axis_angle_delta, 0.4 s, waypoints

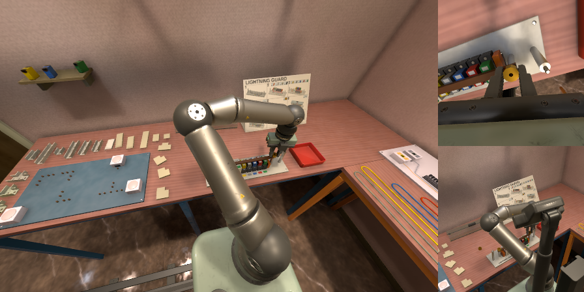R 376 -208 88, 0 0 -100, -23 -97 0, 23. Base. Head -12 49. Camera 10 134 633, 65 -13 -75, -20 -98 0

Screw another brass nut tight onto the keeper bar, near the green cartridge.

position: -0.1 -0.1 -0.1; rotation: -0.03 0.00 -1.00 16.8; gripper: 3.5
base: 0.0 0.0 0.1
head: 0.8 0.1
